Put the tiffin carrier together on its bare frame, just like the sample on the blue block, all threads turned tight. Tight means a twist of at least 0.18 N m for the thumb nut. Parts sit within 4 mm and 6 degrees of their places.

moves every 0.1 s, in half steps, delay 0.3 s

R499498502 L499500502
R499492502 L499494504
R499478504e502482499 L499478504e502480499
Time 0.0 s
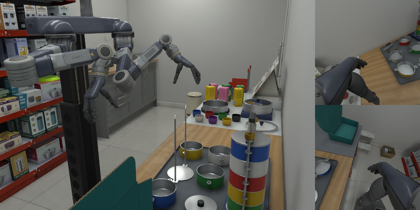C518 R450581480535594501436524427096t515488623i521606624m504606625r487607622l472604602e389535457 L539570565498599484404502527096t515512623i521394624m504394625r487393622l472396602e460566558

R501464504e502464499 L499462502e500462500
R499456504e502456499 L499454502e502456499
R499454504e502458499 L499456504e504458499
R499460504e502460499 L501462504e500460500
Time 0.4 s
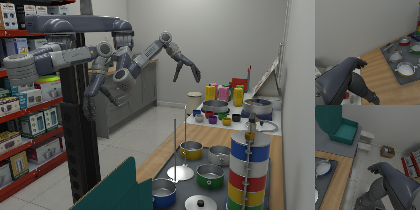C518 R450578480535594501436525427096t515488623i521606624m504606625r487607622l472604602e389534457 L539566565498599484404502527096t515512623i521394624m504394625r487393622l472396602e461564558

R499476502e500470500 L501476504e497472503
L499492502
hold
hold
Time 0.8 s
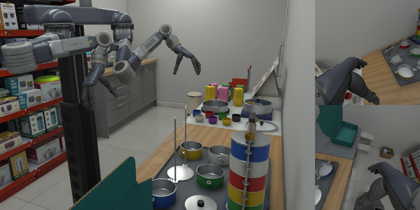C518 R450569480535594501436524427096t515488623i521606624m504606625r487607622l472604602e389524457 L539557565498599484404502527096t515512623i521394624m504394625r487393622l472396602e461555558

hold
hold
hold
L501496504499502498500
L507492502499502496500
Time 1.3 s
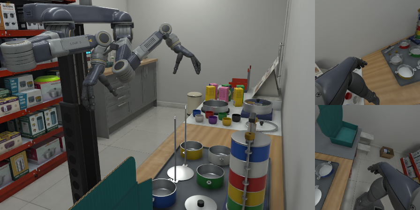C518 R450569480535594501436525427096t515488623i521606624m504606625r487607622l472604602e388522457 L539557565498599484404502527096t515512623i521394624m504394625r487393622l472396602e460553558

L513484501500504494500e516504504
L516478500501508489500e523508508
L520474499503510487500e525508510
L525470499504512484500e530510512
L527466499503514481500e535510515
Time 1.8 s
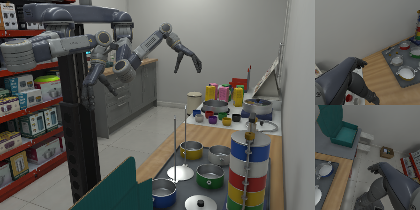C518 R450569480535594501436525427096t515488623i521606624m504606625r487607622l472604602e388522457 L540555565501599484404505529096t515512623i521394624m504394625r487393622l472396602e462554558

L526462497504516478500e538512517
L528458497508518477500e543512521
L528458497510522476500e549512528
L528462495514524475500e548514532
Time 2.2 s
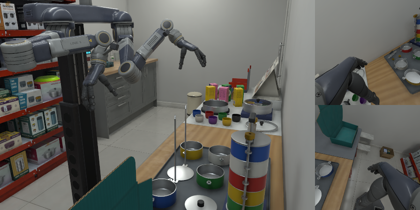C518 R450569480535594501436525427096t515488623i521606624m504606625r487607622l472604602e388522457 L546549564511598487409516538096t515512623i521394624m504394625r487393622l472396602e468556561

L525466493516526475500e549516536
L521470494518528474500e551516542
L517478493523530477500e549518549
L514486492527530478500e548516555
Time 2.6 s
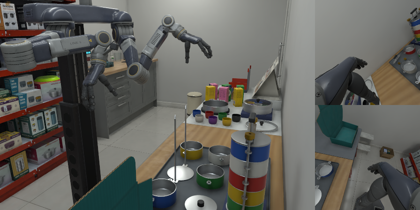C518 R450569480535594501436525427096t515488623i521606624m504606625r487607622l472604602e388522457 L553540562527596492420527554096t515512623i521394624m504394625r487393622l472396602e479558567

L513498494530532481500e545516560
L511512495531534485500e542516563
L507522496530534488500e539516568
L504532499529534492500e536516573
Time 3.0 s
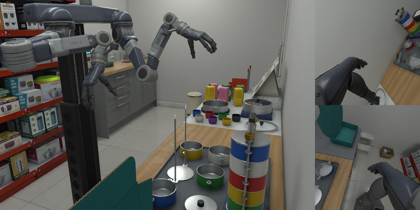C518 R450568480535594501436525427096t515488623i521606624m504606625r487607622l472604602e388522457 L558534560543590502440527575096t515512623i521394624m504394625r487393622l472396602e490562578

L502536501524532498500e531512576
L501540504515526502500e528508579
L500538506506520507500e524506581
L498534509497514513500e520502582
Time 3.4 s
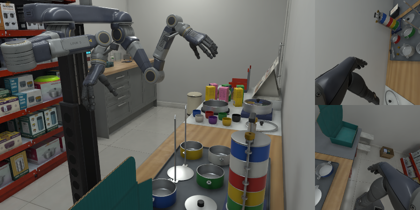C518 R450569480535594501436525427096t515488623i521606624m504606625r487607622l472604602e388523457 L561539559553584511464511593096t515512623i521394624m504394625r487393622l472396602e498565593

L495530512488508518500e516498581
L492530515484504523500e510498582
L486530518482500526500e506494581
L483528521481496530500e499494579
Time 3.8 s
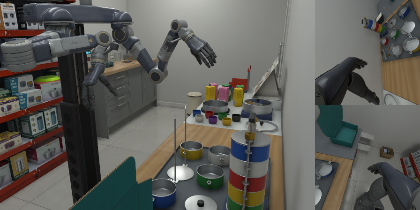C518 R450568480535594501436525427096t515488623i521606624m504606625r487607622l472604602e388522457 L561547560550586508480503598096t515512623i521394624m504394625r487393622l472396602e504566611

L480530524480494534500e492494577
L474532528479492537500e485494575
L472532528479490539500e480494572
L471530529482488540500e479492566
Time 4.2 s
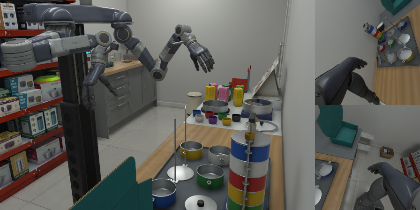C518 R450568480535594501436525427096t515488623i521606624m504606625r487607622l472604602e388522457 L558555563533594496478512597096t515512623i521394624m504394625r487393622l472396602e504566629

L469526529482486542500e475492561
L471524529482486542500e472492557
L472520528482484540500e471492552
L472516526483484538500e469494546
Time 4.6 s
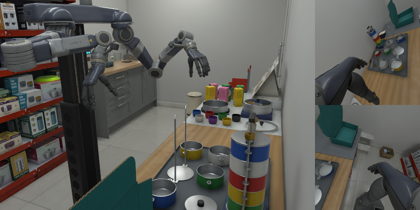C518 R450568481535594501436525427096t515488623i521606624m504606625r487607622l472604602e388522457 L551562568505598482466518592096t515512623i521394624m504394625r487393622l472396602e500564645

L474512526485484535500e469494539
L477510523484484533500e470494535
L481508522486486531500e473494530
L484504519487486528500e476494525
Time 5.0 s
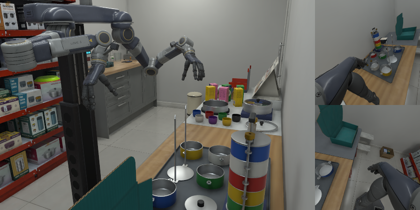C518 R450568481535594501436524427096t515488623i521606624m504606625r487607622l472604602e388522457 L543567573478592468450518585096t515512623i521394624m504394625r487393622l472396602e492563657

L486502516488488524500e479496520
L489502513491490519500e482496517
L491502511494492516500e487496512
L492500508495494512500e490498509
